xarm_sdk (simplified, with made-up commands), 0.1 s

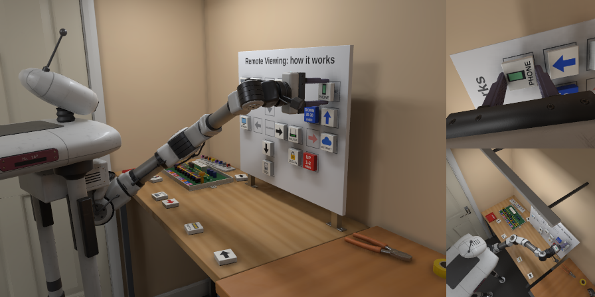R 652 -599 425, 89 -46 -2, -2 0 -100, 49. Base. Camera -317 -1136 523, 70 68 -23, 69 -72 -3
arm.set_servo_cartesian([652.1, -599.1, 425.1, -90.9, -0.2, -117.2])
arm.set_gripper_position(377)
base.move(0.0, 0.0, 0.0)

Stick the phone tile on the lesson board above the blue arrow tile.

arm.set_servo_cartesian([658.8, -601.1, 430.1, -90.7, 0.0, -117.7])
arm.set_gripper_position(493)
base.move(-0.2, 0.1, 0.0)
